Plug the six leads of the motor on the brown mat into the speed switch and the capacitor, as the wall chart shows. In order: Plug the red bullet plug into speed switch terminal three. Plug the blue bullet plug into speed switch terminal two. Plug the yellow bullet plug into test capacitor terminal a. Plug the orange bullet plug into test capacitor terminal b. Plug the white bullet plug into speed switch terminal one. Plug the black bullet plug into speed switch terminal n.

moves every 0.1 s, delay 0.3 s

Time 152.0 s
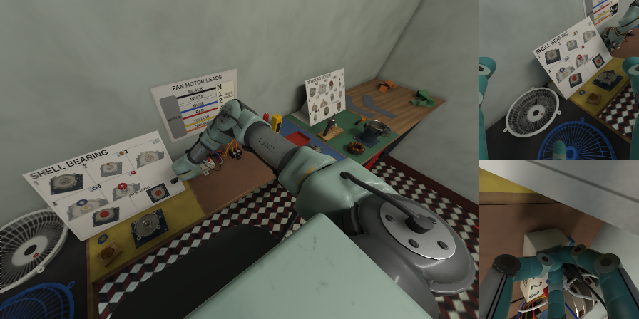C548 R442661379485576563481435574005t500492642i511504645m489503645e500566342 L359578215502525597598479504142t500582647i571459647m429459647e411607141 E467548

Rt500487505m496505502
R502498498t500487505
R502498498t500488504
R503497498501500500500t500488504
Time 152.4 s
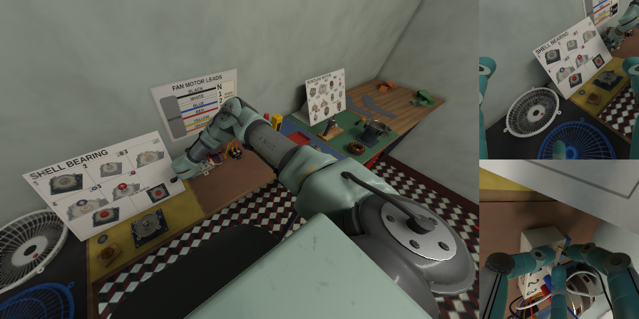C548 R442660379485576563481435574018t500486645i516510646m485509646e501564343 L359578214502525597598479504142t500582647i571459647m429459647e411607141 E467548

R503496498502500501500t500488504m497502501
R503494498504500501500
R502493499505500501500m498501501
R502493500506500501500
